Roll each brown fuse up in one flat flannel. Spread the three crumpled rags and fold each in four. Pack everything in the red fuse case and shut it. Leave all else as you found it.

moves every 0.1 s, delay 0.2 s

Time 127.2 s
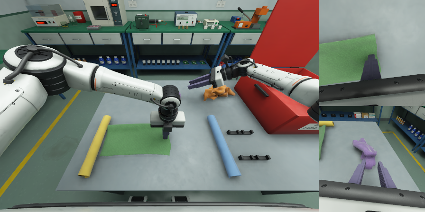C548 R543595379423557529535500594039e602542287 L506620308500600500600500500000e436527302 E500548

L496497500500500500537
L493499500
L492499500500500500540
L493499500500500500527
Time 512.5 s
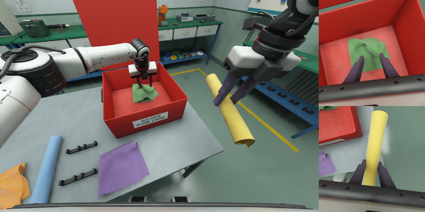C548 R552563311493599507600507498038e618505264 L479601383494592539598497521056e433530302 E500548

L507517504501499501500
L503516504
L500515505
L499514507
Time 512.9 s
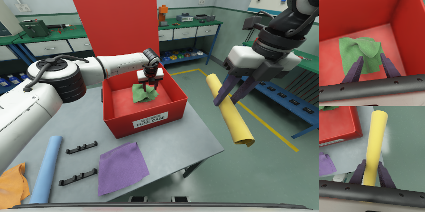C548 R552563311493599507600507498038e618505264 L483608385492591540597499523056e441534302 E500548

L499512506
L500509505
L500505503
hold
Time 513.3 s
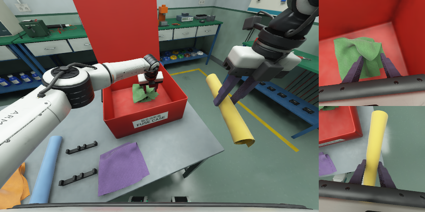C548 R552563311493599507600507498038e618505264 L483614388492591540597499523056e444538301 E500548

hold
L499500500500500500492
hold
hold
hold
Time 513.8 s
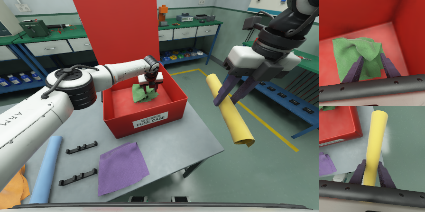C548 R552563311493599507600507498038e618505264 L483614388492591540597499523056e445539301 E500548

hold
hold
L500500500500500500491
L499500499
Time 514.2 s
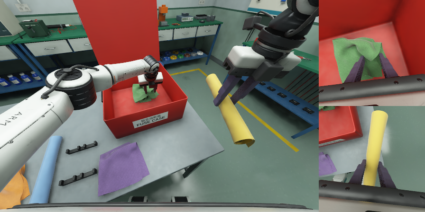C548 R552563311493599507600507498038e618505264 L483614388492591540597499523048e445539301 E500548

L498500499500500500490
L497499500
L496500499500500500490
L496500499500500500490
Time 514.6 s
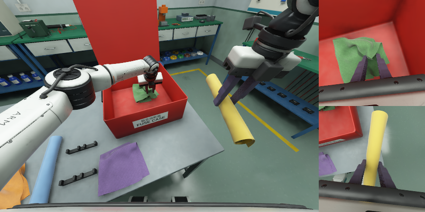C548 R552563311493599507600507498038e618505264 L482614388492591540597499523029e444538302 E500548

L496500499500500500490
L496500499500500500491
L496500499500500500495
L496500499
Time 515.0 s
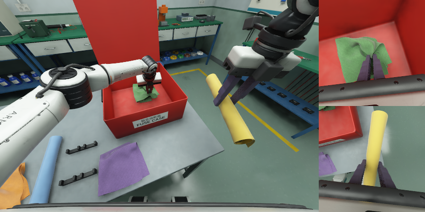C548 R552563311493599507600507498038e618505264 L480614388492591540597499523008e441538302 E500548

L496500499
L496501500
L497501500
hold
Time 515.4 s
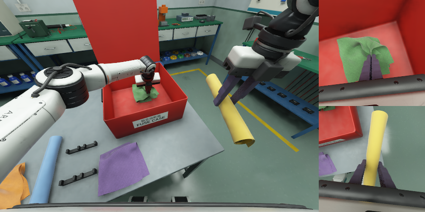C548 R552563311493599507600507498038e618505264 L479614387492591540597499523002e439538302 E500548

L500500499
hold
hold
hold
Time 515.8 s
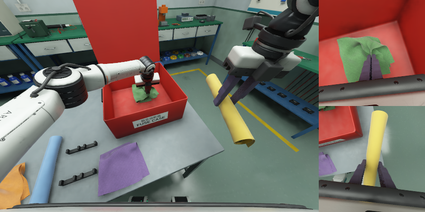C548 R552563311493599507600507498038e618505264 L478614387492591540597499523002e439538302 E500548

L499493498
L499486496
L498482495
L499480494
L498478494
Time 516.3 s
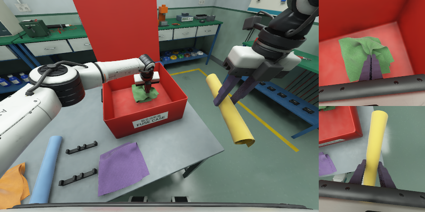C548 R552563311493599507600507498038e618505264 L478611386492591540597499523002e436535302 E500548

L499477493
L498476492
L498475492
L497473492500500500500e491480498
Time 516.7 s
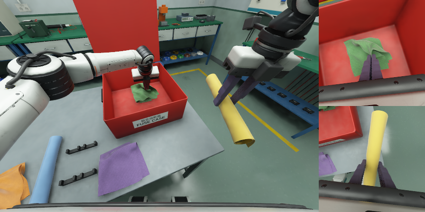C548 R552563311493599507600507498038e618505264 L477601383492591540597499523002e431528302 E500548

L497471491
L497469489500501501500
L497467488501502501500
L496464487
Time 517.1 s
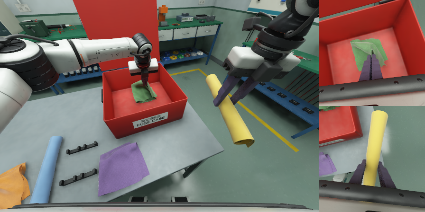C548 R552564311493599507600507498038e618505264 L476589379492591541597498522002e426520300 E500548

L496463486501502500500
L496462486501503500500
L496460486501502501500
L496459485501502501500
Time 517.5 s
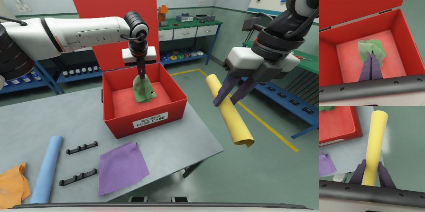C548 R552564311493599507600507498038e618505264 L474573373493590543598499519002e419512297 E500548

L495459484502502501500
L494458484502502501500
L494458485502502501500
L495459485502502500500
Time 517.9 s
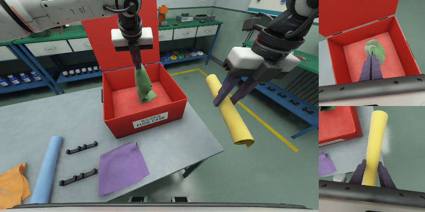C548 R552564311493599507600507498038e618505264 L472555367493588546599499516002e415503293 E500548

L494460485502501500500
L494460485502501501500
L493460486503500501500
L492460486503500501500
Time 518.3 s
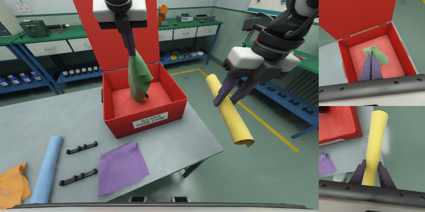C548 R552564311493599507600507498038e618505264 L470537360494587550599499513002e412495288 E500548

L492460486504499500500
L491458485505499501500e495480483
L489457484505499501500
L488456484506499501500
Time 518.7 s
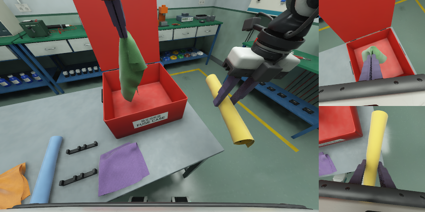C548 R552564311493599507600507498038e618505264 L466519354493584554599499514002e409488282 E500548

L488458485507499502500
L489461486506499502500
L491464487506499502500
L492470490505499501500
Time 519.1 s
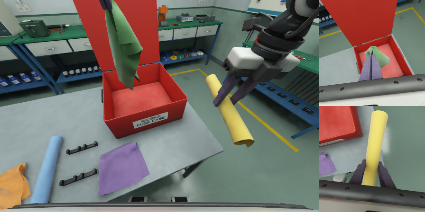C548 R552564311493599507600507498038e618505264 L461500347491578562599500515002e407481275 E500548

L493477492504499501500
L496487496
L499495499
hold
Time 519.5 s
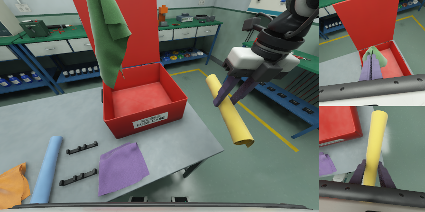C548 R552564311493599507600507498038e618505264 L458488343489573567599500516002e407478271 E500548

hold
hold
hold
hold
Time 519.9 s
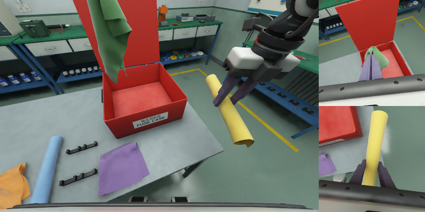C548 R552564311493599507600507498038e618505264 L458487343489573567599500516002e407477271 E500548

hold
hold
hold
hold
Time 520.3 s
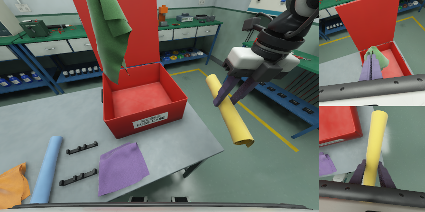C548 R552564311493599507600507498038e618505264 L458487343489573567599500516002e407477271 E500548

hold
hold
hold
hold
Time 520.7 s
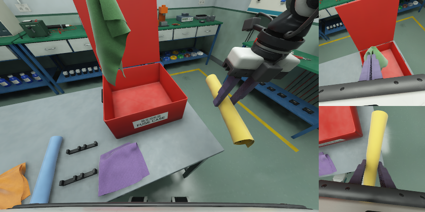C548 R552564311493599507600507498038e618505264 L458487343489573567599500516002e407477271 E500548

hold
hold
hold
hold
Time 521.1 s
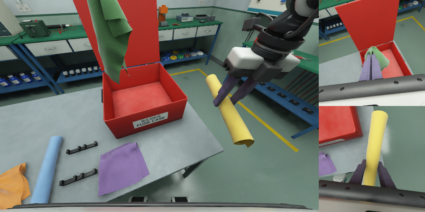C548 R552564311493599507600507498038e618505264 L458487343489573567599500516002e407477271 E500548

hold
hold
hold
hold
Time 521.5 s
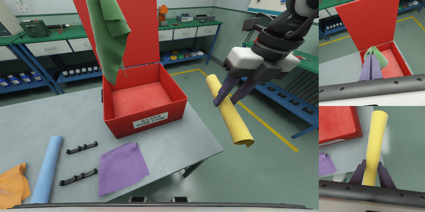C548 R552564311493599507600507498038e618505264 L458487343489573567599500516002e407477271 E500548

B500500502
B499500504
B499500507
B499500510
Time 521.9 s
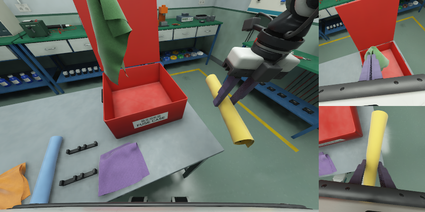C548 R552564311493599507600507498038e618505264 L458487343489573567599501516002e407477271 E500548

B498500512
B498500513
B498500514
B498500516
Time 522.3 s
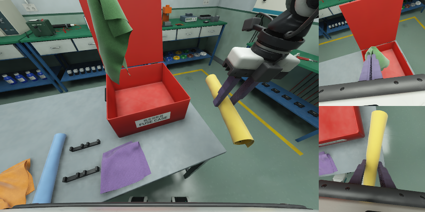C548 R552564311493600507600507498038e618505264 L458488343489573567599500516002e407477270 E500548

B498500517
B498500516
B497500516
B497500515
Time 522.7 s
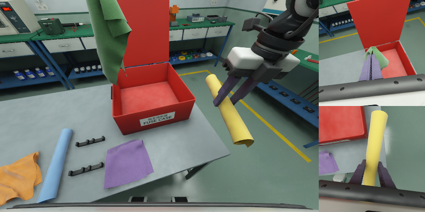C548 R552564311493600507600507498038e618505264 L458487343489573567599500516002e407478270 E500548

B498500514
B499500512
B499500510
B499500508
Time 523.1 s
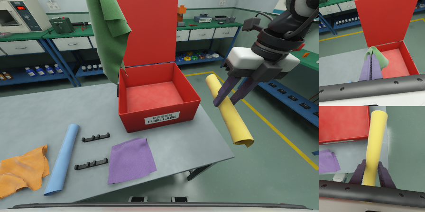C548 R552564311493599507600507498038e618505264 L458487343489573567599500516002e407478271 E500548

B499500506
hold
B500500502
B500500503
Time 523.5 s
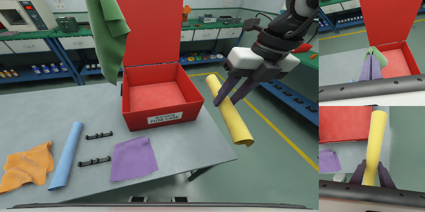C548 R552564311493599507600507498038e618505264 L458487343489573567599500516002e407478271 E500548

B499500505
B499500507
B499500510
B498500512
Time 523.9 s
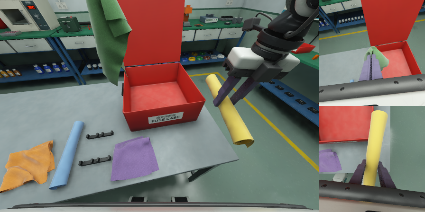C548 R552564311493599507600507498038e618505264 L458487343489573567599500516002e407478271 E500548

B498500514
B498500515
B498500516
B497500517
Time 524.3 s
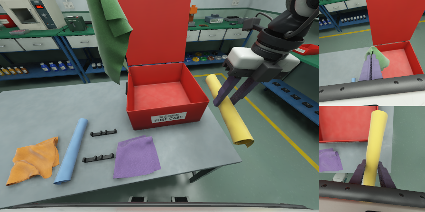C548 R552564311493599507600507498038e618505264 L458487343489573567599500516002e407478270 E500548

B498500517
B498500516
B498500514
B498500513
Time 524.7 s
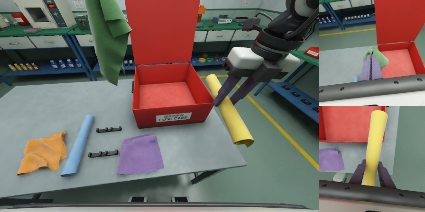C548 R552564311493599507600507498038e618505265 L458487343489573567599500516002e407478270 E500548

B498500512
B499500510
B499500507
B499500504
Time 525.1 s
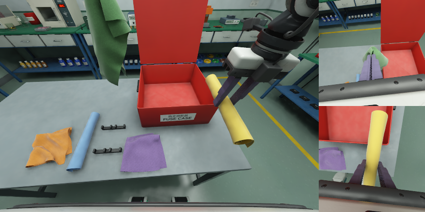C548 R552564311493600507600507498038e618505264 L458487343489573567599500516002e407478271 E500548

hold
B500500502
B500500506
B499500510
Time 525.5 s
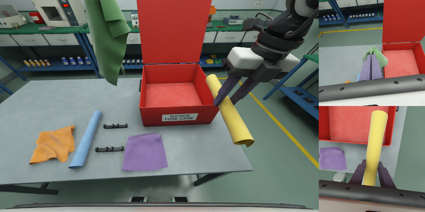C548 R552564311493599507600507498038e618505264 L458487343489573567599500516002e407478271 E500548

B498500513
B498500515
B498500515
B498500512
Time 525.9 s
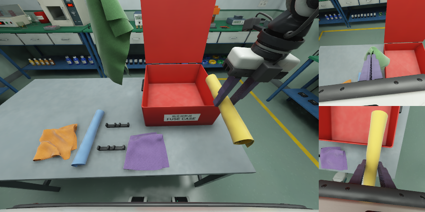C548 R552564311493599507600507498038e618505264 L458487343489573567599501516002e407477270 E500548

B498500509
L500500499 B499500505
B505500502
B517500500
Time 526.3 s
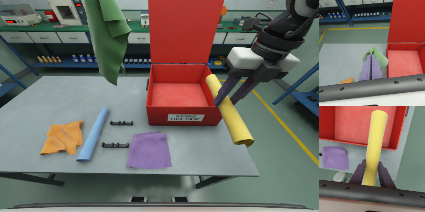C548 R552564311493600507600507498038e618505264 L458487343489573567599500516002e407478271 E500548

B530500499
B536500500
B531500500
B517500500
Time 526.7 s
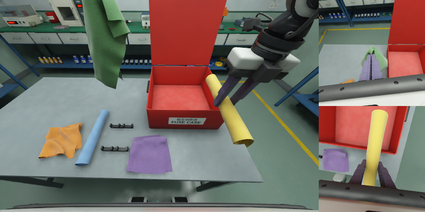C548 R552564311493599508600507498038e618505266 L458487343489573567599500516002e407478273 E500548

hold
hold
hold
hold
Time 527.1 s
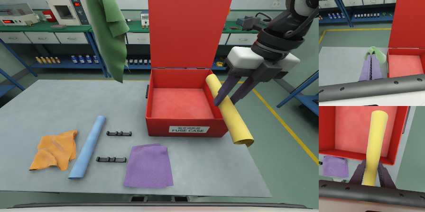C548 R552564311493600507600507498038e618505264 L458488343489573567599501516002e407478271 E500548

hold
hold
hold
hold
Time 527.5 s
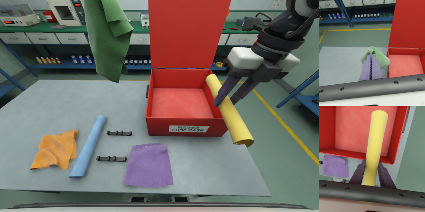C548 R552564311493599507600507498038e618505264 L458488343489573567599501516002e407478271 E500548

hold
hold
hold
E500488
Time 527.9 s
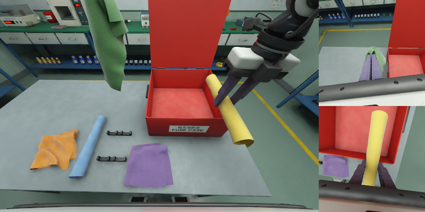C548 R552564311493599507600507498038e618505264 L458488343489573567599501516002e407478271 E500548

E500468
E500452
E500454
hold
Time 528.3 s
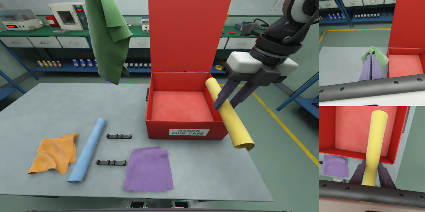C544 R552565310493599507600507498038e618506263 L458489342489573567599500516002e407479270 E500544

hold
hold
hold
hold
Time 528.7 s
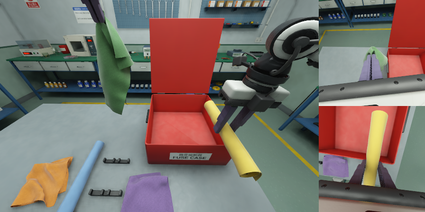C536 R552568308493599507600507498038e618509261 L458492340489573567599500516002e407482268 E500536

hold
hold
hold
hold
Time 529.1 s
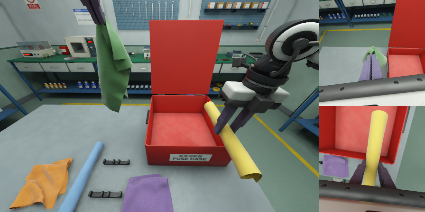C536 R552568308493599507600507498038e618510261 L458492340489573567599501516002e407482268 E500536

hold
hold
hold
hold
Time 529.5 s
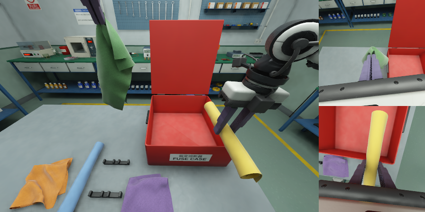C536 R552568308493599507600507498038e618510261 L458492340489573567599501516002e407482268 E500536

hold
hold
hold
hold
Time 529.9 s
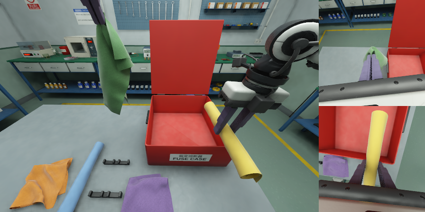C536 R552568308493599507600507498038e618510261 L458492340489573567599501516002e407482268 E500536

hold
hold
hold
hold
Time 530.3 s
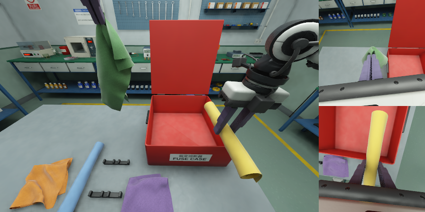C536 R552568308493599507600507498038e618510261 L458492340489573567599501516002e407482268 E500536

hold
hold
hold
hold
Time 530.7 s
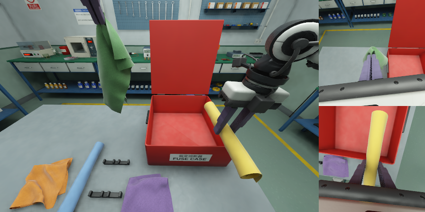C536 R552568308493599507600507498038e618510261 L458492340489573567599501516002e407482268 E500536

hold
hold
hold
hold
